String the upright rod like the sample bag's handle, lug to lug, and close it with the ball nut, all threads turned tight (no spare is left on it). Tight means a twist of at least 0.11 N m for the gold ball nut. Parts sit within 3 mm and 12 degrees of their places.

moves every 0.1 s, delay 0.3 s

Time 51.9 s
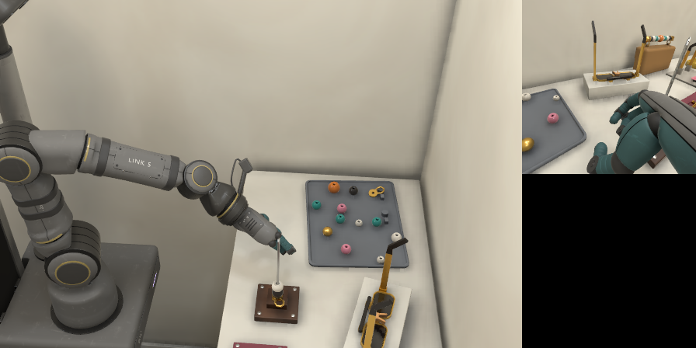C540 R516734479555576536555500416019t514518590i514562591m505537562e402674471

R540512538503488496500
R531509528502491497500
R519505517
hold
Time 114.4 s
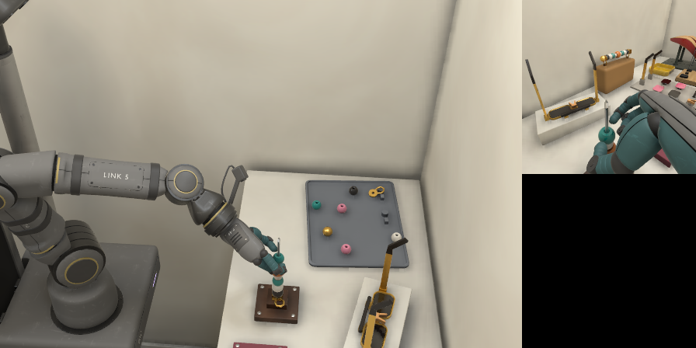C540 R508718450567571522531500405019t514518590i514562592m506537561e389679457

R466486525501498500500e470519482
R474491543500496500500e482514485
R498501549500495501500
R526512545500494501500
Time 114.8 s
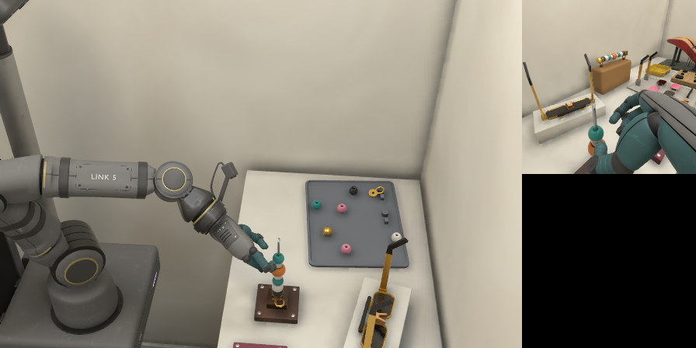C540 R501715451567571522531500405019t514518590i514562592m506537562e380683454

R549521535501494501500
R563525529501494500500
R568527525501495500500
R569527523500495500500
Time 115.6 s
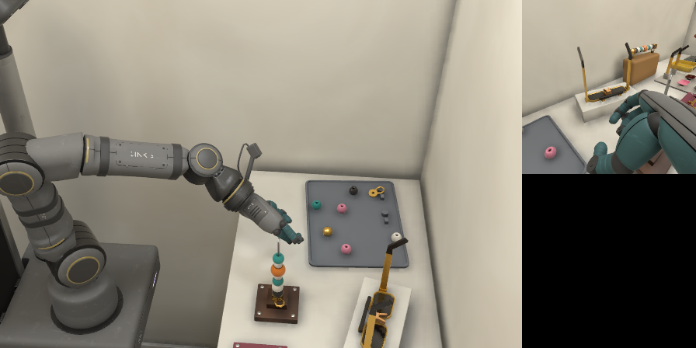C540 R519722472564571529540501408019t514518590i514562592m506537562e402675464

R567526521500495499500
R564525520500495499500
R555522516501496499500
R544517512
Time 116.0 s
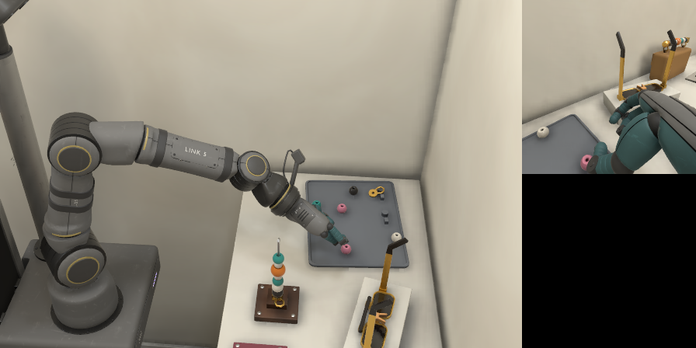C540 R543732481562571532546500411019t514518590i514562592m506537562e428677480

R530511508501498499500
hold
hold
hold
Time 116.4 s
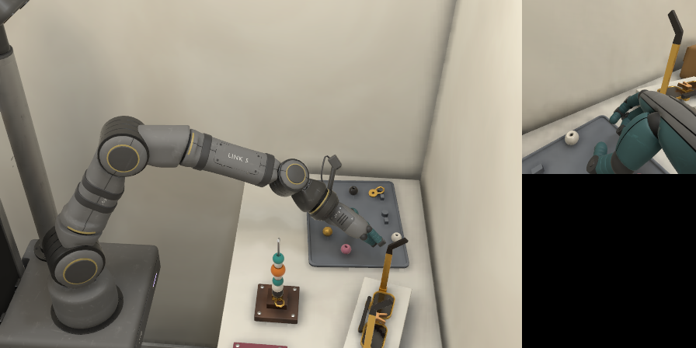C540 R559739486561571535549501413019t514518590i514562592m506537562e442685485

hold
hold
hold
hold
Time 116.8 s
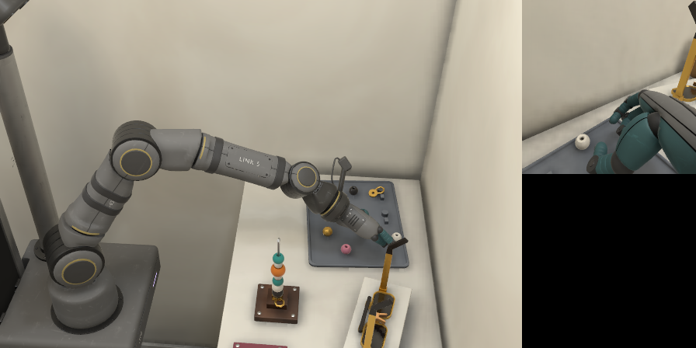C540 R562740487561570536550500413019t514518590i514562592m506537562e444686485

hold
R500499499
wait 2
R506503503
R513506506
R520513510
R523517512
R519521511500500500500
R513520508
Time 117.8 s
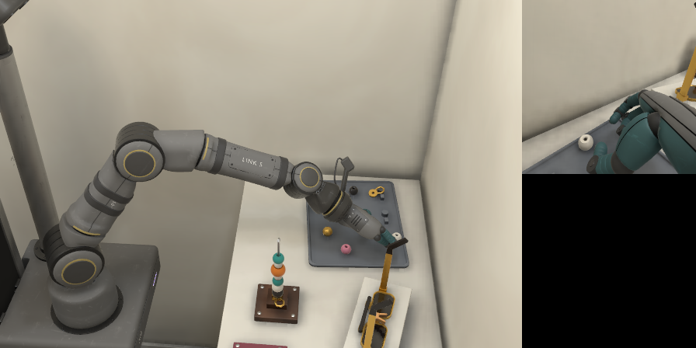C540 R565741488561571536550500413019t514518590i514562592m506537562e447688486

R507514504
hold
hold
R500501499
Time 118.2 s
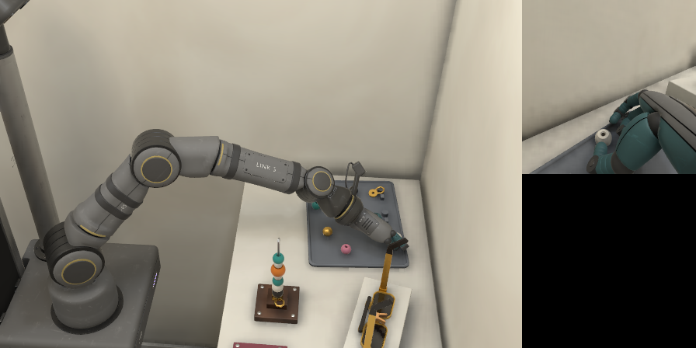C540 R570748491561571535550500413019t514518590i514562592m506537562e452693489

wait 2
Rt500503500i500497499
Rt501508500i501491500
Rt500504500i500499499
Rt500502499i500498499m500500499
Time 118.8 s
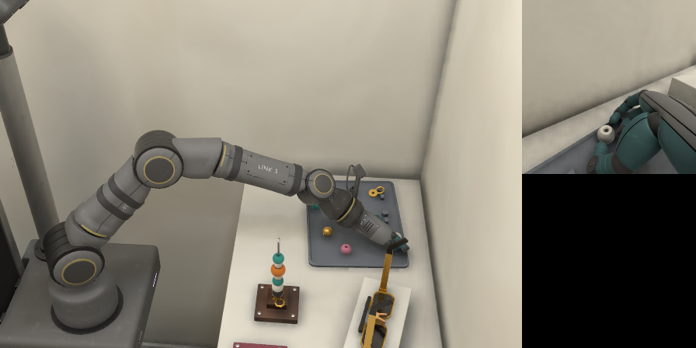C540 R570748492561571535550500413019t514518590i514562592m506537562e452694489

Rt499500500i500497500m500500501
Rt500501500
Rt500502501i500496501
Rt500504500i500496500
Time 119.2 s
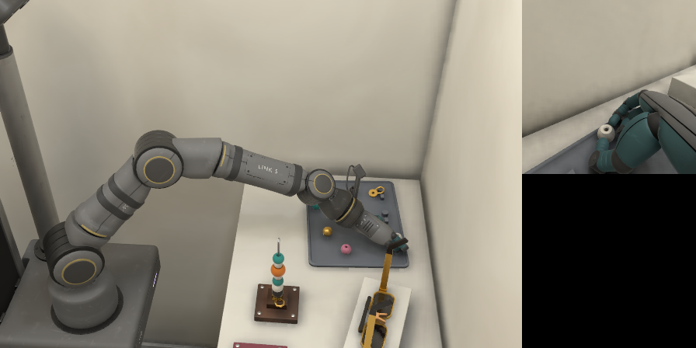C540 R570748492561571535550500413012t515523590i514557591m506537562e452694489

Rt500499500i500499500
Rt500501499i500497499m500500499
Rt500504498i501495497m500500497
Rt500506498i501494497
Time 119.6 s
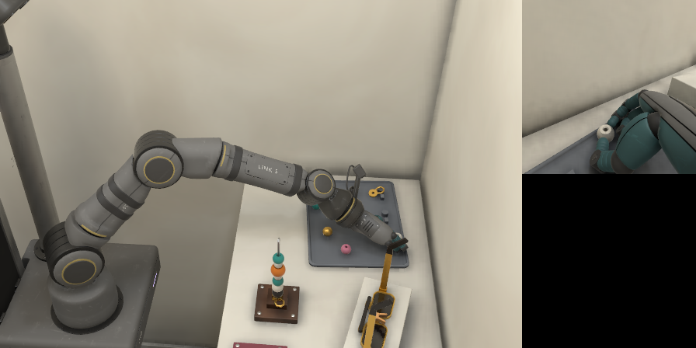C540 R570748492561571535550500413008t514524591i515553592m506537563e452694489

R500498500m500500497
R500491500t501507498i501494498m500500497
R498483499
R491471494500501500500t501506498i501495498m500500497
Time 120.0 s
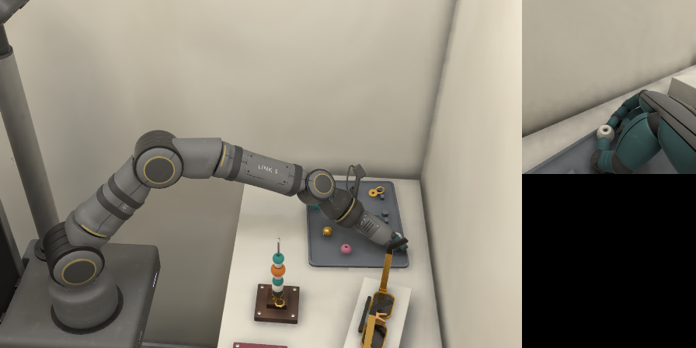C540 R570748492561571535550500413008t514524590i515552591m506537560e452694489

R482463488t500503499i500497499
R470459479500503500500m500500497
R459459472500504500500m500500499
R452460468500505500500
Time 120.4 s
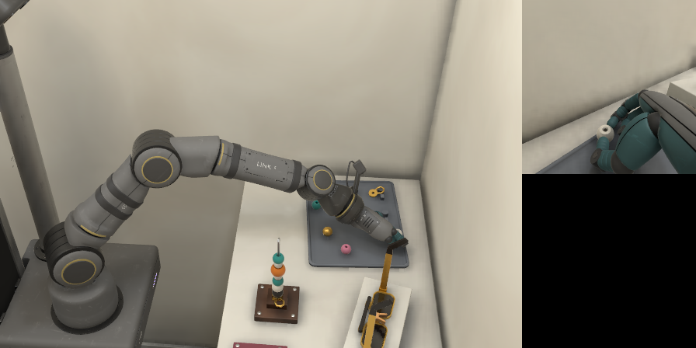C540 R569743491561571535550500413008t515524591i515552592m506537557e449690487

R449461466500505501500
R449461465500505501500t501504498i501496498
R449461465500505501500t501505498i501495498m500501499
R448462465500505500500m500501498
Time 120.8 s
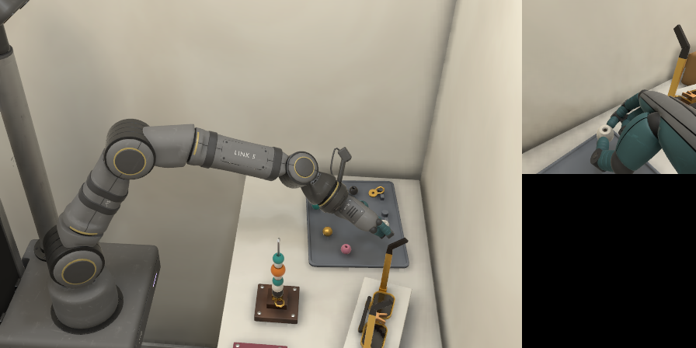C540 R557730483563570533546500411008t514524591i515552592m506537555e435680482

R448462465500505500500t500506497i501494497
R448462465500505500500
R449461465500505501500t500507497i501493497m500500499
R449461465500505501500
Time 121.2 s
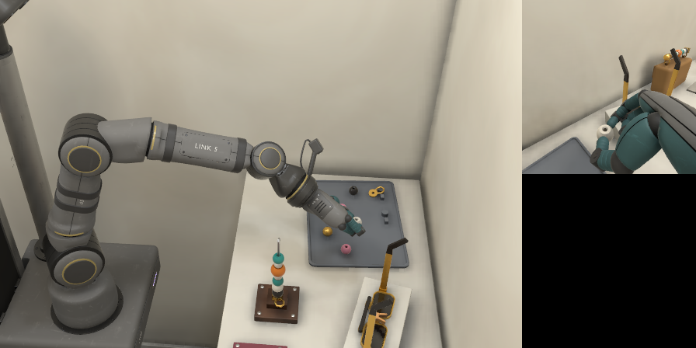C540 R543719473564570530542500409008t515524591i515552592m506538554e423676476

R449462465500505501500
R450470466500505501500
R453481468500505501500
R464495475
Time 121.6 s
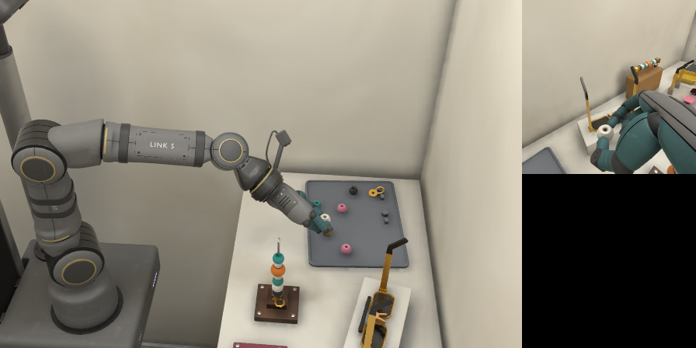C540 R527707462566570526537500407008t515524590i515552592m506538553e406674469

R475505482499503500500
R487508490
Rt500506498i501494498
Rt500504499i501496499
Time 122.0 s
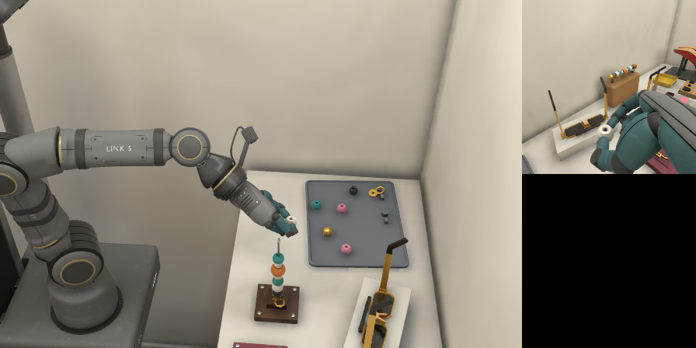C540 R512700452567571523532501405008t515524590i515552592m506538553e392677463

Rt500503499m500500501
R501500500m500499502
hold
Ri500497498m500499502
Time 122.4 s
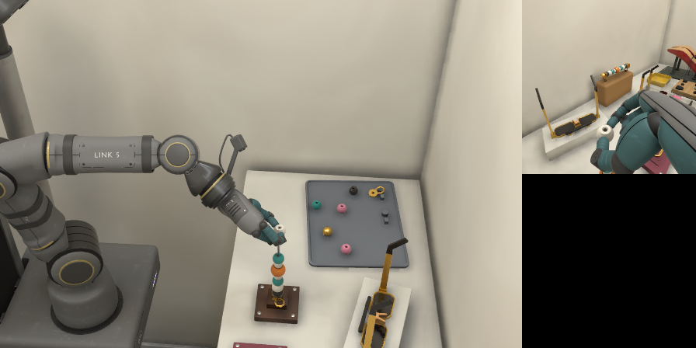C540 R508702450567571522531500405008t514524591i515552592m506538553e389678463

hold
R501500500
hold
hold
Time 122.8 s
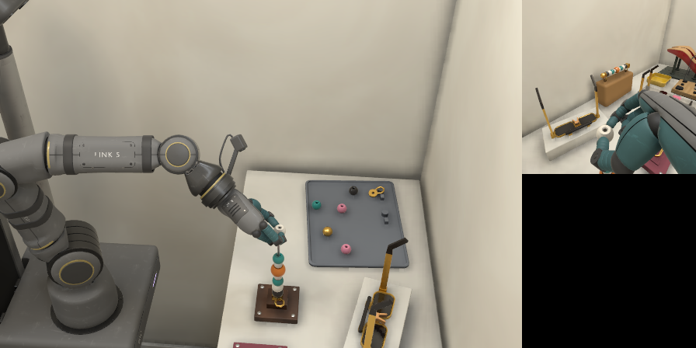C540 R508702450567571522531500405008t514524591i515552592m506537555e389678463

R501504500
R500508500
R500512500
R500515500
R500521499e499500498
R500525499
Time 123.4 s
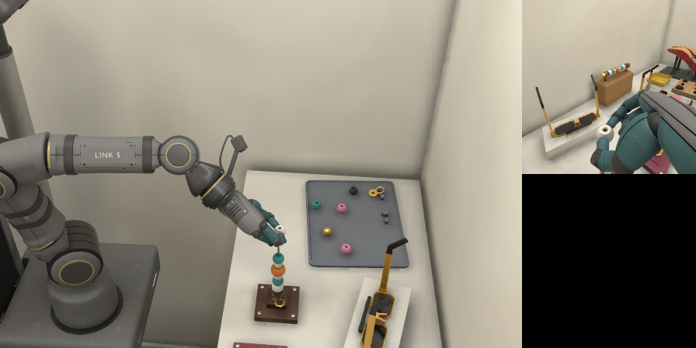C540 R508703450567571522531500405008t514524591i515552592m506537556e389678463

R500526499
R500522500
R500515500
hold
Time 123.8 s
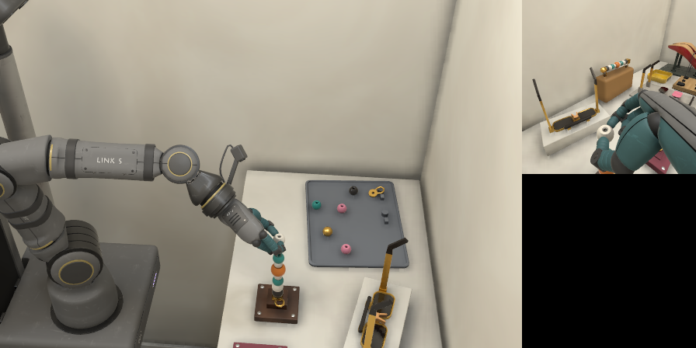C540 R508709450567571522531500405008t514524591i515552592m506537556e388678463

hold
hold
hold
Rt500503499i500497499
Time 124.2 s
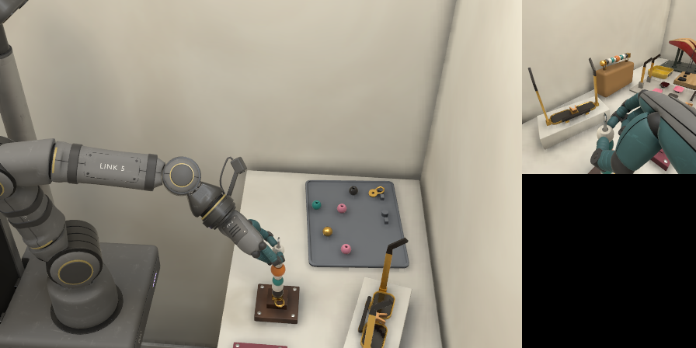C540 R508714450567571521531500405008t514524591i515552592m506537556e388677464

Rt500501500i500499500
R501500499t500499500i500501500
Rt500498500i500501500
Rt500498500i500502500
Rt500497500i500503499
Rt499495500i499507500m500500501
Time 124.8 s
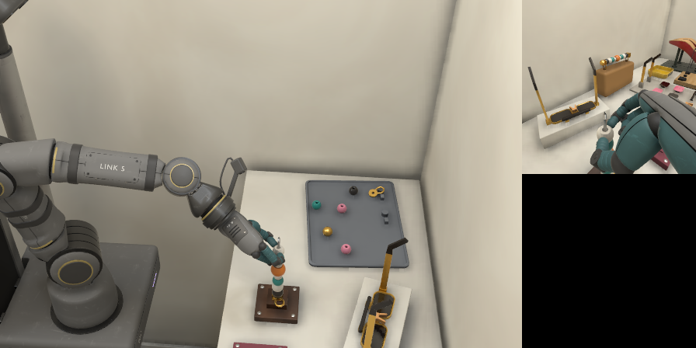C540 R508714450567571521531500405009t514524591i515553592m506537556e388677464

Ri499506500m500500504
Rm500500505
Rm500500505
hold
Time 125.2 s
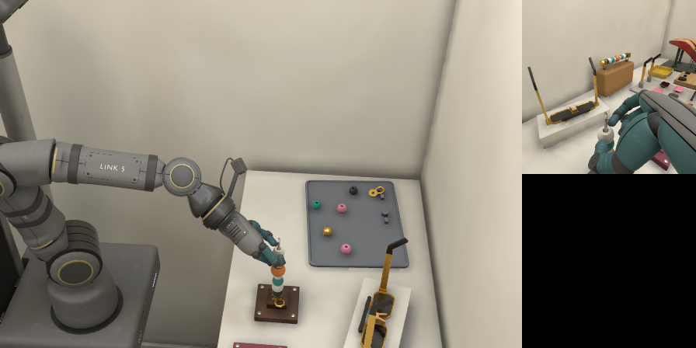C540 R508714450567571521531500405016t514519591i514558592m506537556e388677464

hold
R500499499
R498492499
R495482498
R491468497
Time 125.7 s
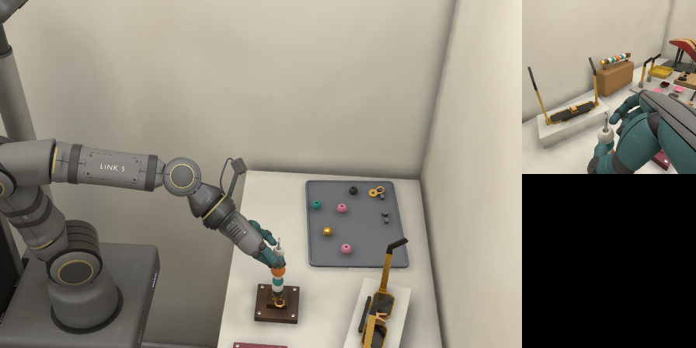C540 R508714450567571521531500405019t513518591i514561592m506536562e388677464

R489458498
R498460512500497501500m500500501
R510468529500493501500
R525482547500489500500
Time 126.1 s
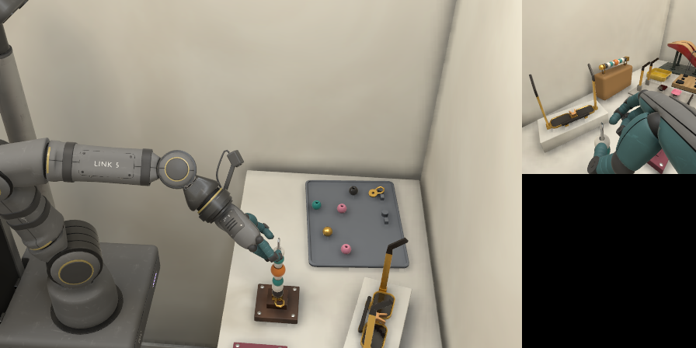C540 R506708449567571521531500405019t513518591i514561592m506536562e387678463

R533495556501487500500
R537509560501486500500
R537520560501486500500
R536530558500486500500
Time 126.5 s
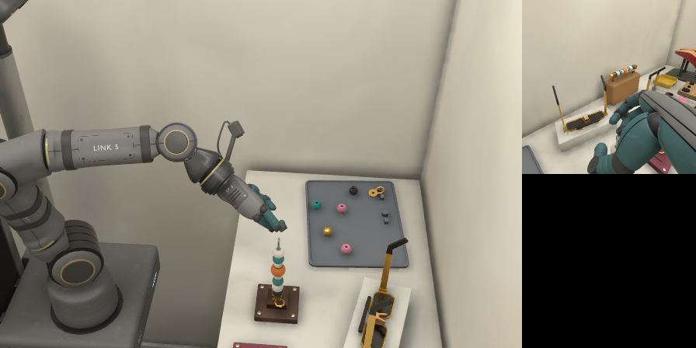C540 R509699458565571526538500407019t513518591i514561592m506536563e388678462

R535537556500486500500
R534542554500486500500
R533544553501487500500
R532545552501487500500
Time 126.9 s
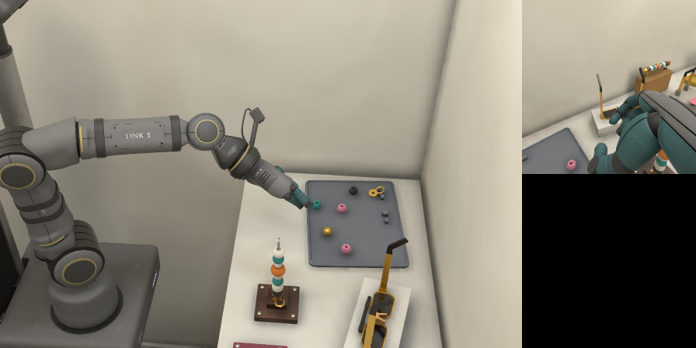C540 R520705478560571536551500414019t513518591i514561592m506536563e399675466

R532545552501487500500
R532545552500486500500
R532544552500486499500
R531542550500487499500
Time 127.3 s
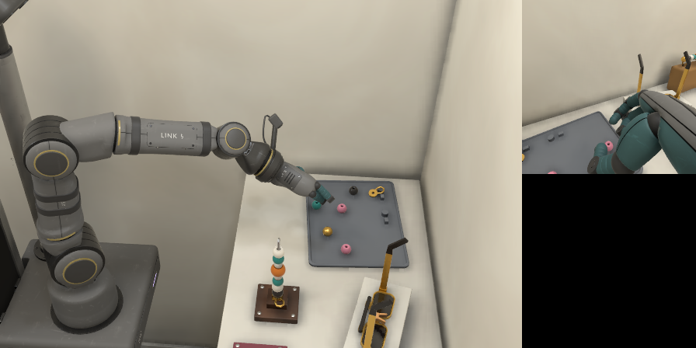C540 R531718495555571544563500422019t513518591i514561592m506536563e411674472

R529539546501488500500
R524532537501490500500
R518524527501492500500
R511514516
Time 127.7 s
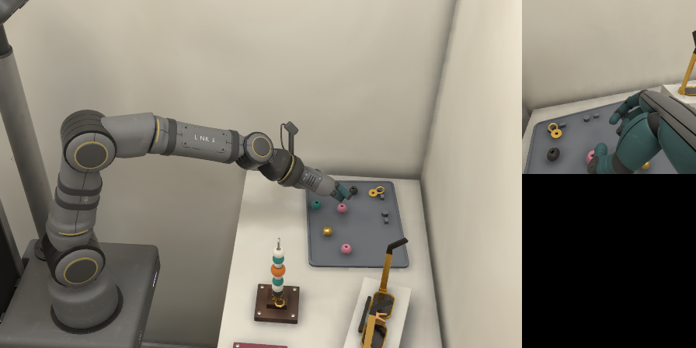C540 R540732512548571551573500432019t513518591i514561592m506536563e425676480

hold
hold
hold
hold
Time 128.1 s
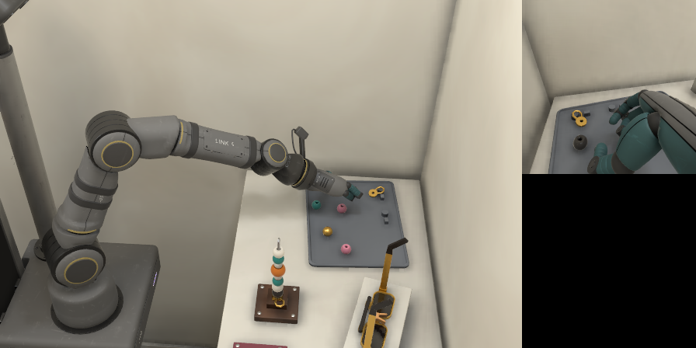C540 R546740520543571556579501438019t513518591i514561592m506536563e434680485

hold
hold
R500499499
R500499498
hold
hold
R500499499
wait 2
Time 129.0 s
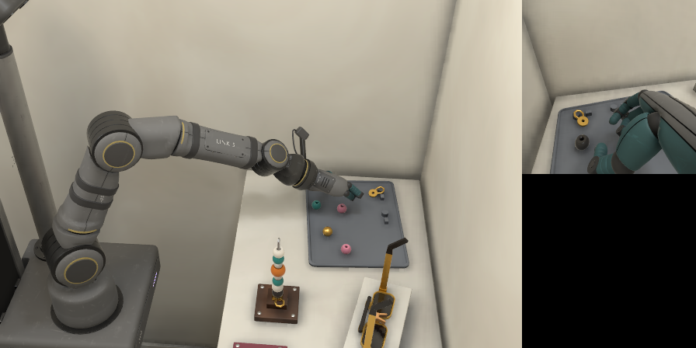C540 R546740521543571556579501439019t513518591i514561592m506536563e435681485

R504502505
R509506511e508507513
R514513518e514512519
R516518521e516515522
R514520517e515515520
R510520511e511512517
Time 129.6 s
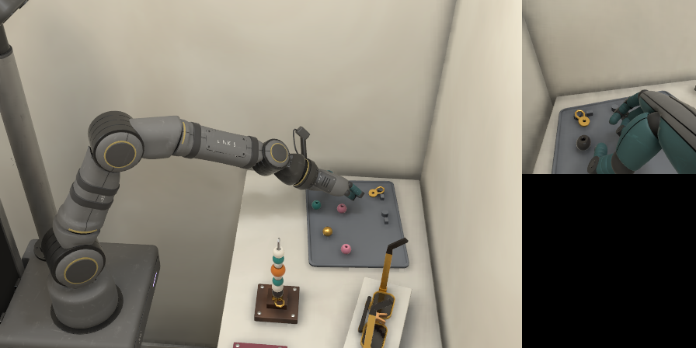C540 R548741523543571556579501439019t513518591i514561592m506536563e437682488

R505514506500500499500e506508511
hold
hold
hold
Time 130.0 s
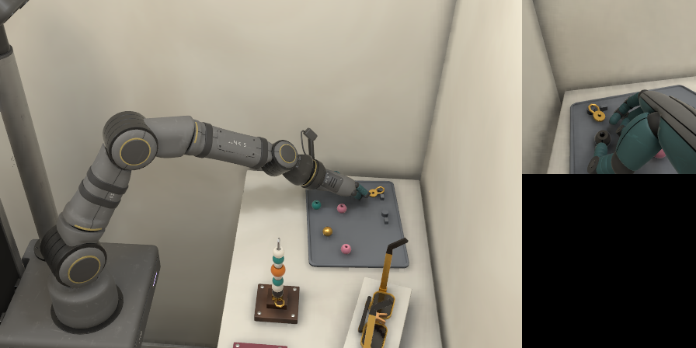C540 R551746528543571556579501439019t513518591i514561592m506536563e440686493

hold
hold
Rt501506500i501495500
Rt502510500
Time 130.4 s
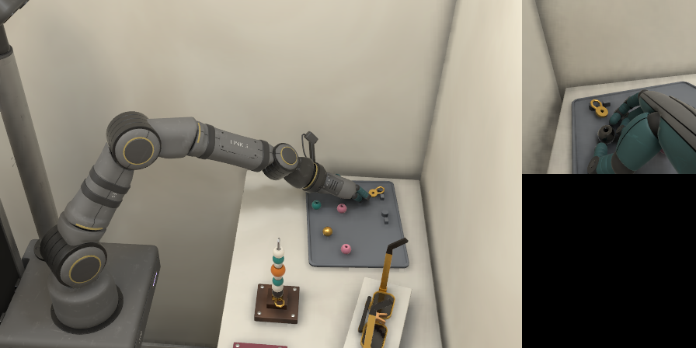C540 R552748528544571556579500439019t513518591i514561592m506536563e441687494

Rt501506500i501494500
Rt500502500i500494500
Ri500495500
Rt500497499i500499499
Rt500500498i500498498m500500498
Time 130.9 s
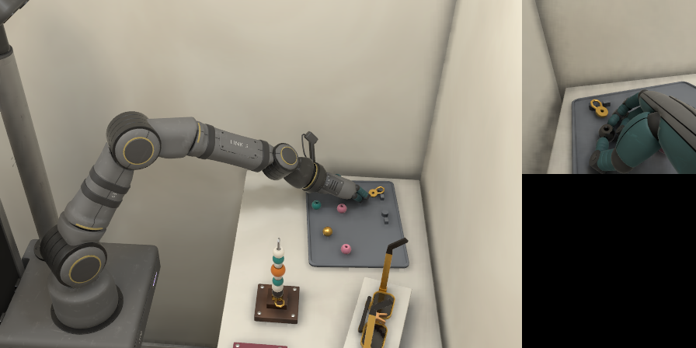C540 R552748528544571556579500439009t515525591i515555592m506536563e441687494

Rt500504497i501496497m500500497
R500495499t500504498
R500488499t501505499i501494498m500500497
R497477493500502500500m500500497
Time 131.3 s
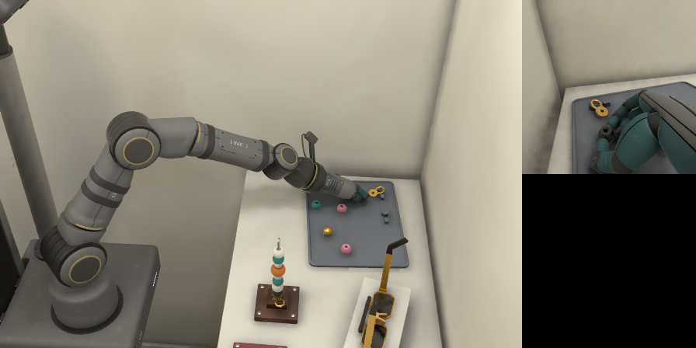C540 R552748528544571556579500439010t514522590i515553591m506537562e441687494

R492467484500504500500i501493498
R484462471500506500500t500505498m500500497
R477462459500509500500
R471464450500511500500
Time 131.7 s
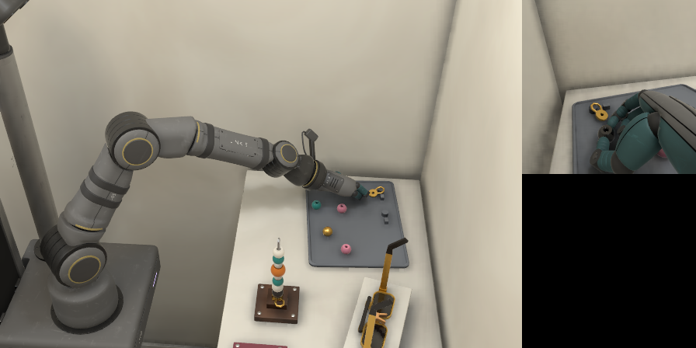C540 R552746528544571556579500438008t515524590i515552591m506537558e440686492

R469465445500512500500m500500498
R468466444500512501500
R468466443500513501500
R467467443500513501500m500501498
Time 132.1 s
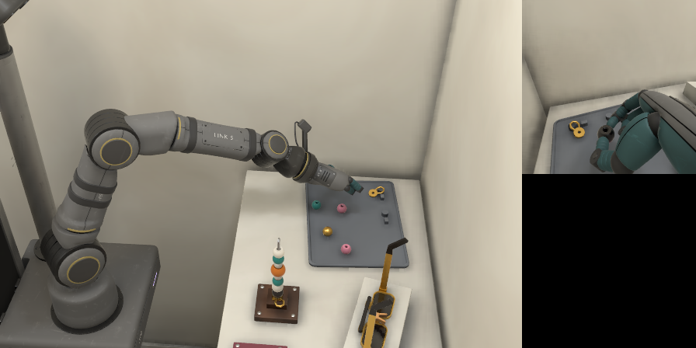C540 R546734517548570552573500432008t515524591i515552592m506537556e432679486

R467467442500513501500
R467467442500513500500
R468467443500513500500
R468466443499513500500
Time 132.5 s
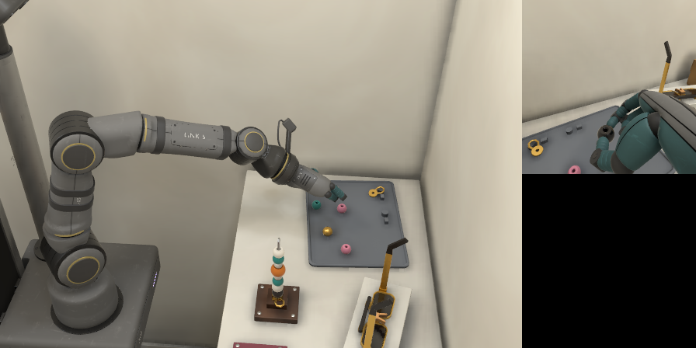C540 R535722497556571544562500422008t515524591i515552592m506537553e415674474

R468466443499513501500
R468466443500512501500
R468467443500512501500
R469471445500512500500
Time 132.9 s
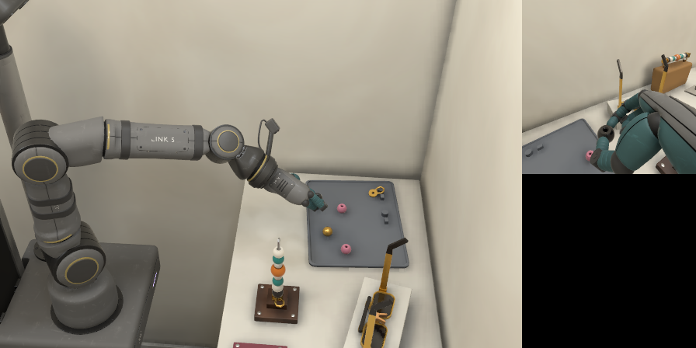C540 R525711479561570536551500414008t515524591i515552592m506538552e403674467

R470478447500512500500
R475490454500510500500
R482502466500508500500
R489508479
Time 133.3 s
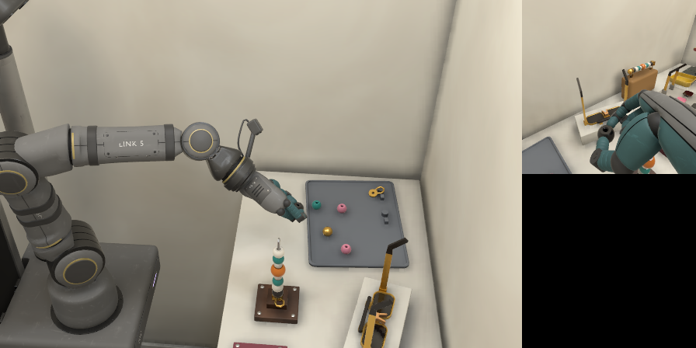C540 R515701461565571528539500408008t515524591i515552592m506538552e393676462

R495507490
hold
R500502498
hold
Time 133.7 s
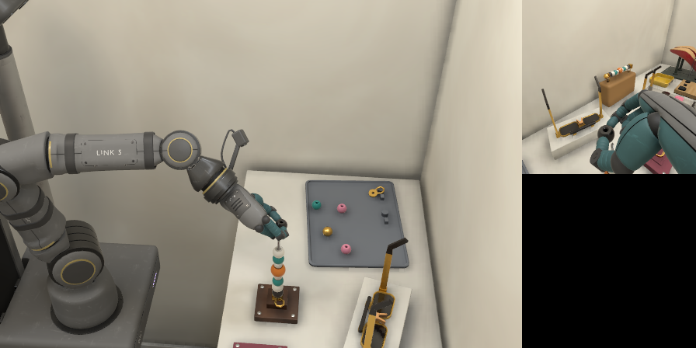C540 R509701451567570522531500405008t515524591i515552592m506538552e389678462

hold
hold
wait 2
R501500500
hold
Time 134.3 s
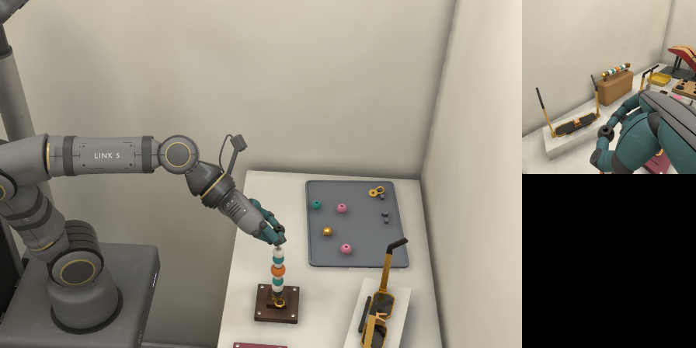C540 R508702450567571522531500405008t515524591i515552592m506538552e389678462

hold
R501504499
R501509499
R501514499e500500498
R501517499e500500498
R501519499
R500519499
R500514499
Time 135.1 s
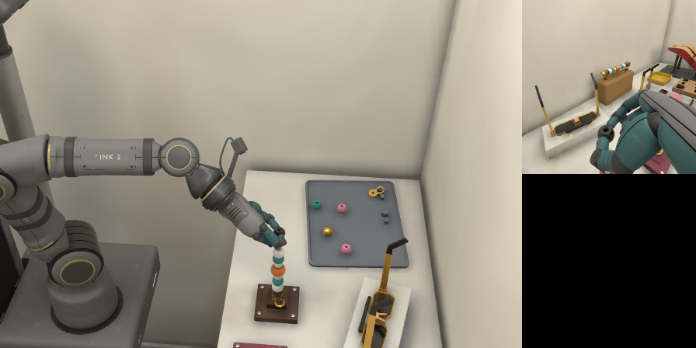C540 R508705450567571522531500405008t515524591i515552592m506538552e389678461

R500509500
hold
hold
hold
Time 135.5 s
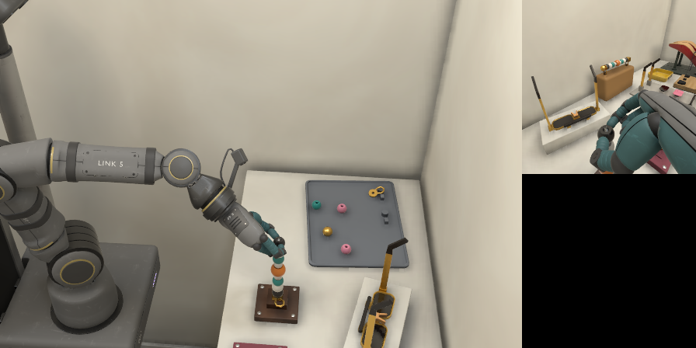C540 R508710450567571522531500405008t515524591i515552592m506538552e389678462

hold
Rt500503499i501496498
Rt500499500i500499500
Ri500501500
Rt500498500i500502500
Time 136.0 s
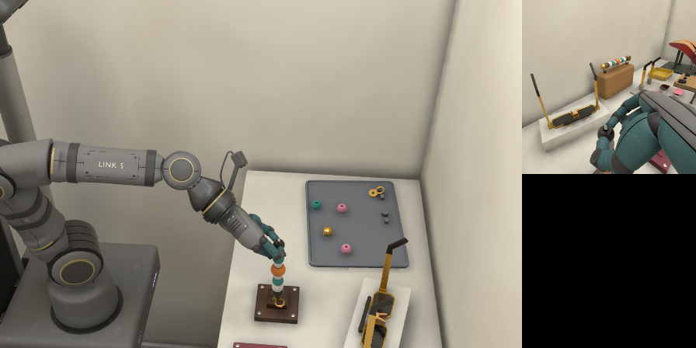C540 R508711450567571522531500405008t515524591i515552592m506538552e389678462

Rt500498500i500503500
Rt500497501i500503500
Rt499496500i499506500m500499504
Rt499498500m500500505
